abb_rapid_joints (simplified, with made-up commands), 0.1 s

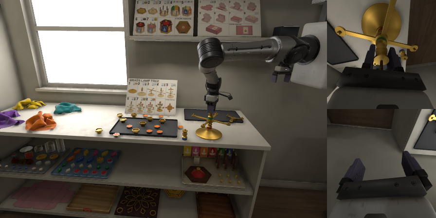R joints 75 40 -82 116 79 -94 75, 453 -149 306, 0 0 -100, 1 100 0, 94. L joints 27 90 -65 123 68 -59 87, 291 459 168, 0 0 -100, -75 67 0, 31. Torso joints 580. Base. Camera -707 966 570, 92 -19 -35, -19 -98 1
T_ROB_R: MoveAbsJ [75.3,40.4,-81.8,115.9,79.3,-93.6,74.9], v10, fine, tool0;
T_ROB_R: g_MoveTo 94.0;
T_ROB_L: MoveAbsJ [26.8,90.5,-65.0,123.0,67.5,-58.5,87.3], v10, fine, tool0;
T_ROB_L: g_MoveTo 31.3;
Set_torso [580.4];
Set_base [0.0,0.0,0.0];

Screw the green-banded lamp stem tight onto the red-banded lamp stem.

T_ROB_L: MoveAbsJ [26.2,90.5,-64.4,122.9,68.1,-58.4,59.1], v30, fine, tool0;
T_ROB_L: g_MoveTo 20.4;
Set_base [0.0,0.1,0.0];
